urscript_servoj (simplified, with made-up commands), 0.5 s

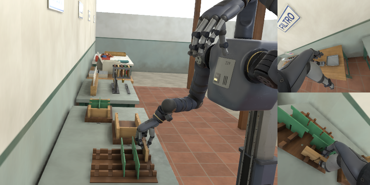R joints -14 35 -27 130 -6 -75 53, 363 -213 895, 1 -1 -100, 99 -16 1, 9, tips 16 33 124, 24 57 126, 7 57 125, -10 40 61, -20 38 56. L joints 127 76 -77 119 90 -110 57, 396 359 1392, 0 0 -100, -95 -31 0, 96, tips 15 12 123, 21 -106 124, 4 -106 125, -13 -107 122, -28 -104 102. Torso joints 832. Camera 773 1024 1436, -28 -94 -21, -96 27 6
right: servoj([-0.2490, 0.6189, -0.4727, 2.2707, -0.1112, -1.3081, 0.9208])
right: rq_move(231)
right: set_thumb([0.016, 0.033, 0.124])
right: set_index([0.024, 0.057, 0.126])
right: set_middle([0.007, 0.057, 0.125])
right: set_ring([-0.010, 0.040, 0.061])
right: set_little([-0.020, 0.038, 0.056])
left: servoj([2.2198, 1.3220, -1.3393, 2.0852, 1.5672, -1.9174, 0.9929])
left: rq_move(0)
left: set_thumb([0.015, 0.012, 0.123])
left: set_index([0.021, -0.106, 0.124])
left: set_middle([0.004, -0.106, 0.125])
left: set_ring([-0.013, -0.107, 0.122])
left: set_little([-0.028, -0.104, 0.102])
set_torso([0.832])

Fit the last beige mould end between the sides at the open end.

right: servoj([-0.2231, 0.6317, -0.4584, 2.3434, -0.0716, -1.3926, 0.9035])
right: rq_move(255)
right: set_thumb([0.017, 0.049, 0.119])
right: set_index([0.022, 0.049, 0.123])
right: set_middle([0.006, 0.051, 0.122])
right: set_ring([-0.010, 0.040, 0.060])
right: set_little([-0.019, 0.036, 0.057])
